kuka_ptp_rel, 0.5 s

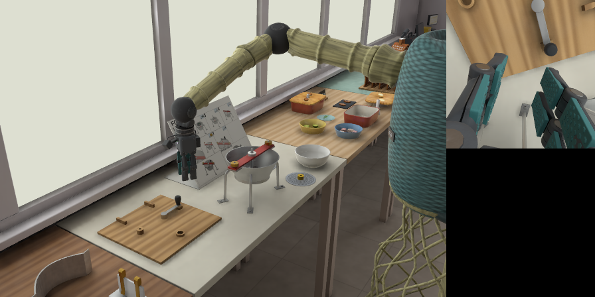R joints 102 33 60 87 -78 -68 26, 837 -159 179, 0 0 -100, 40 -92 0, 40. Torso joints 812. Base. Camera 590 1313 916, 7 -91 -40, -100 -7 -2

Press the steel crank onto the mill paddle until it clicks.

PTP_REL {A1 -6.57, A2 -6.48, A3 1.64, A4 -12.68, A5 0.49, A6 0.58, A7 -24.77}
